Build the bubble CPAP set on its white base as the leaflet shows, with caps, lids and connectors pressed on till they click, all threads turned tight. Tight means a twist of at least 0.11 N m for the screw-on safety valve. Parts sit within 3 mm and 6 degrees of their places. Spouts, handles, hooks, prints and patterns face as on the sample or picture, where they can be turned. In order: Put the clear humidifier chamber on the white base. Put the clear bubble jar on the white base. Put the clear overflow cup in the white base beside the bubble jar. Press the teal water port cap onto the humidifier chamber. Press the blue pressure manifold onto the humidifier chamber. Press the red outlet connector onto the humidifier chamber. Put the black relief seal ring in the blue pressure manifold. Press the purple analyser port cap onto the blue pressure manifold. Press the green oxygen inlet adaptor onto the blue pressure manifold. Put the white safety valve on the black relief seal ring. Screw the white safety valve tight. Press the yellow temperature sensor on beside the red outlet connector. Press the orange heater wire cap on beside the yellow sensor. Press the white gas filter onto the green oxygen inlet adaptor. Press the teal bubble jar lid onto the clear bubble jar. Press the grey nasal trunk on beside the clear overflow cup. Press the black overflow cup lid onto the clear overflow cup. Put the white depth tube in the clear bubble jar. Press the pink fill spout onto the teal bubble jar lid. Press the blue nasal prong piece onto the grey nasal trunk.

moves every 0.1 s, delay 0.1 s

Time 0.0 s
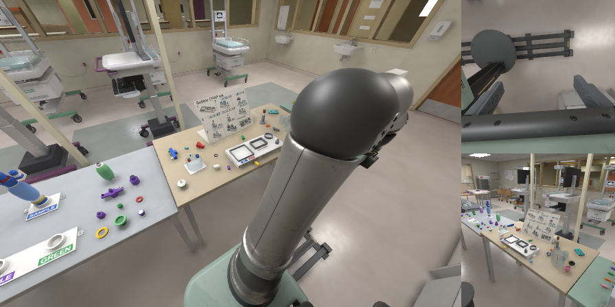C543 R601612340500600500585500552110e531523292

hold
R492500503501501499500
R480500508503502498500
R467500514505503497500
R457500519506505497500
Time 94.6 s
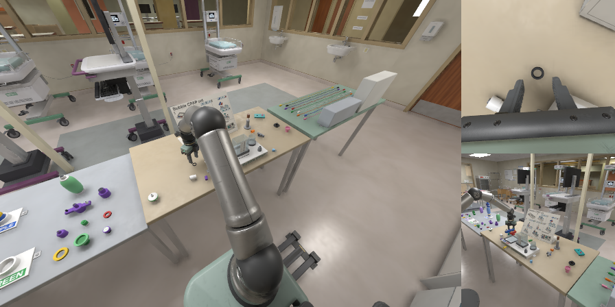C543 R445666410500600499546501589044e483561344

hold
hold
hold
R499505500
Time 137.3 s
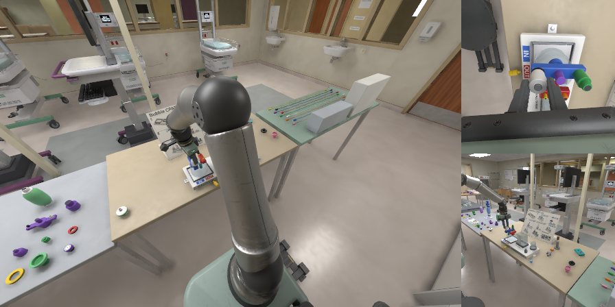C543 R456636380511599507445501583026e496531313

R499501500500547500500
R499501500500547501500
R499502500500547501500
R499502500501547500500
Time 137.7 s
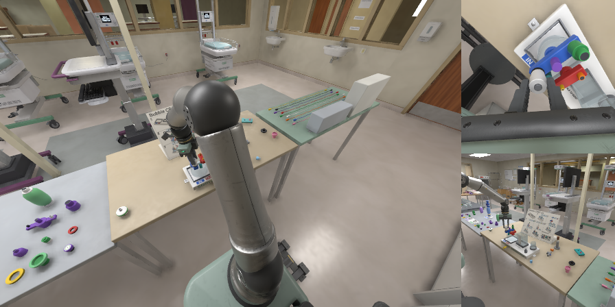C543 R456636380513599497514501599026e492533315

R499502501500548500500
R499502501500547501500
R499502501501547501500
R499502501501547500500
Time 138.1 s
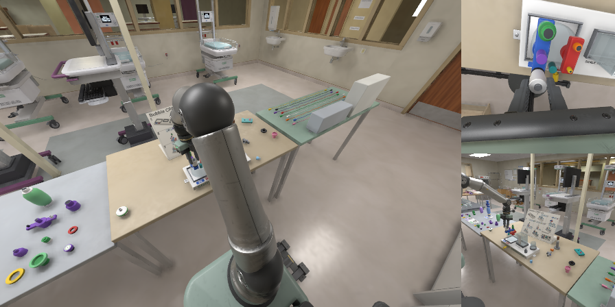C543 R456636379508599489576501565026e489535316

R499502501500547500500
R499502501500548500500
R499502501501548500500
R499502502501547500500
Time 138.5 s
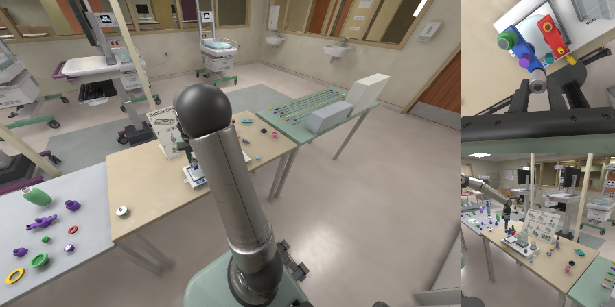C543 R456636379499599487600500498026e488535315

R499501502500547501500
R500501502500547501500
R500502502501548500500
R500501502501548500500
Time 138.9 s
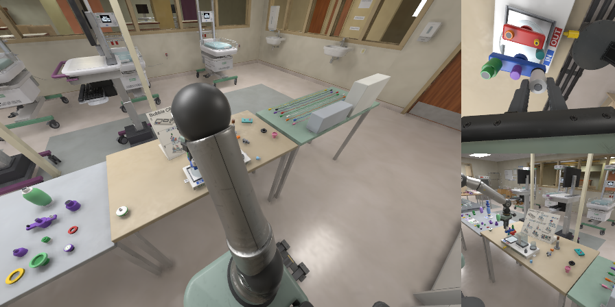C543 R455636379491599491574500432026e487533312

R499501502500547500500
R500501502500547500500
R500501501501547500500e492498486
R500501501501547500500
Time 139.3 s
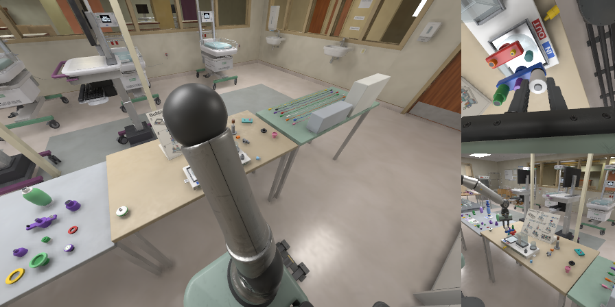C543 R455636380487599499510500400026e486532307

R500501501500547500500
R500501501500547500500
R500501502501547500500
R501501502501542500500
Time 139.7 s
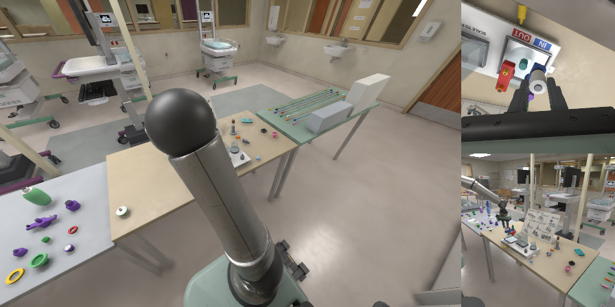C543 R455636380489599507450500413028e482531301

R501501501500533500500
R501501501500519499500
R500500501500507499500
hold
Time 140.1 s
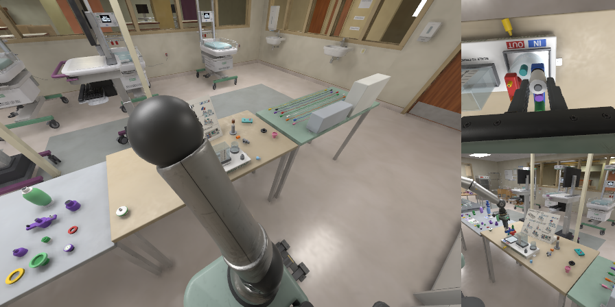C543 R455636380494599511416501446027e477532298

hold
R501500501501501500510
hold
R500501500500501500500
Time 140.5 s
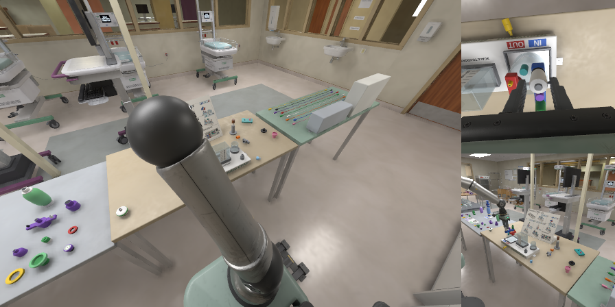C543 R456636380494599512415501447037e477533297

hold
hold
hold
R501487499
R504477497500499500500
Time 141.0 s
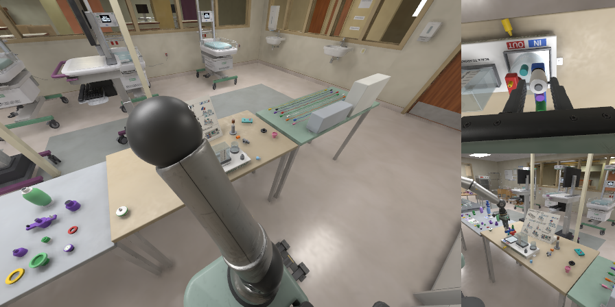C543 R455637380494599511415501447037e477533297

R520483492502496502500
R536498489504493504500
R539517489504492504500
R531534491504493502500
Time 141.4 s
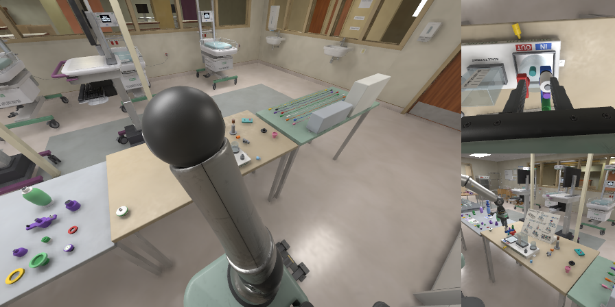C543 R464631377490599514418500442037e488527293

R524543493503495501500
R521545493502496502500
R518546495502496502500
R515544495502497501500
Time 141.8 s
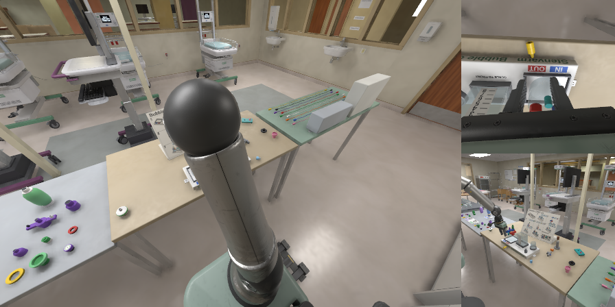C543 R476648374485597518424500435037e490528299

R512536496501498501500
R508527497501498501500
R504514499
hold
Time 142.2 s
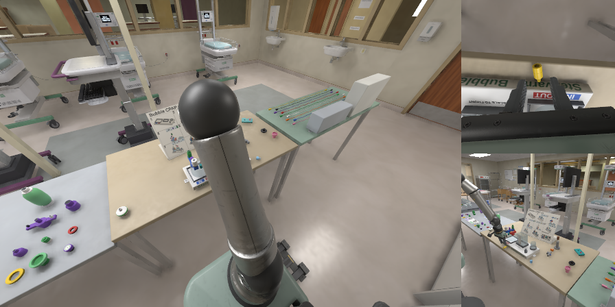C543 R481665372483597519426500433037e491532311

hold
R500500500
hold
R499503500500499500500
R498508501500498500500
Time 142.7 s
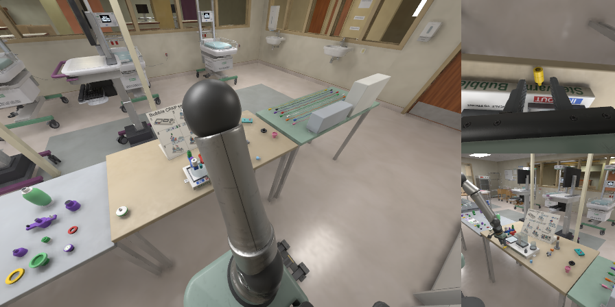C543 R482666372483597519426501432037e492532312

R499513502
R499515502
R499514501
R499511500
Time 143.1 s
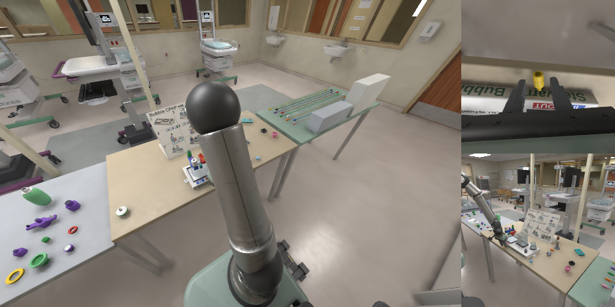C543 R481671372483597519427501431037e492535317

R499508500
R499505501
R500503501
R500501500
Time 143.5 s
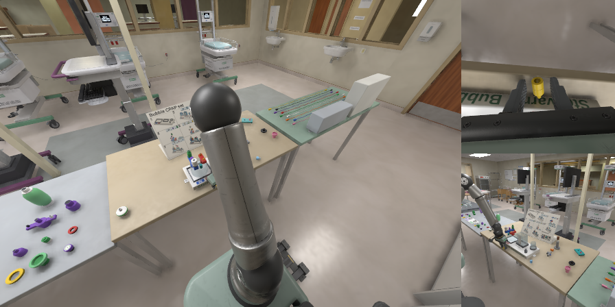C543 R481675373483597519427501431037e492537321

hold
hold
R500500500500499500463
hold
